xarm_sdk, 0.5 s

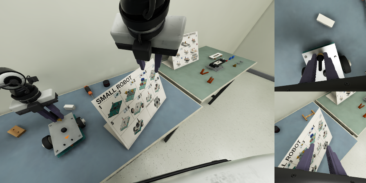R 417 -116 1202, 50 -28 -82, -50 -87 0, 38. L 464 343 930, 0 0 -100, 35 -94 0, 21. Base. Camera 149 -16 1370, 68 -14 -72, -20 -98 0
right.set_servo_cartesian([417.3, -115.8, 1201.7, -179.8, -34.8, -29.8])
right.set_gripper_position(249)
left.set_servo_cartesian([464.3, 343.5, 929.9, 179.9, -0.2, 20.5])
left.set_gripper_position(139)
base.move(0.0, 0.0, 0.0)

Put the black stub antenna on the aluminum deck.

right.set_servo_cartesian([417.3, -115.8, 1201.8, -179.8, -34.8, -29.9])
left.set_servo_cartesian([463.6, 344.6, 922.9, 179.9, -0.3, 20.5])
left.set_gripper_position(0)
